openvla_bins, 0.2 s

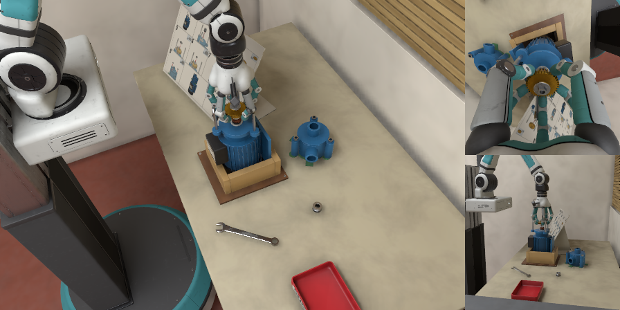R 7 -117 1025, 8 61 79, -65 -56 51, 53, tips 0 -34 147, 33 -10 146, 20 28 146, -20 28 146, -33 -11 147. Base. Camera 973, -8 -62 -78

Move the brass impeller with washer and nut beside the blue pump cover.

128 126 125 128 128 128 61 128 128 128 128 128 128 128 128 128 128 128 128 128 128 128 128 128 128
